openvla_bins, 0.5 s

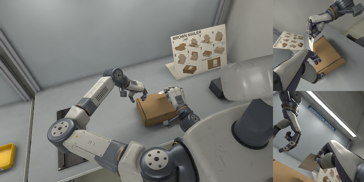R 157 2 914, -24 -25 94, -20 -93 -30, 0, tips 16 43 123, 18 53 125, 6 45 63, -10 42 56, -22 42 51. L 8 45 937, 5 67 74, -95 26 -17, 37, tips 15 -21 125, 24 -73 125, 6 -72 125, -10 -41 66, -21 -39 60. Base. Camera 868, -5 -68 -74

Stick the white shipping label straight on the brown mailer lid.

126 134 141 122 126 151 0 129 128 127 128 128 128 128 128 128 128 128 128 128 128 128 128 128 128 128 128 128 97 128 128 128 128 128 128 128 128 128 128 128 128 128 128 128 128 128 128
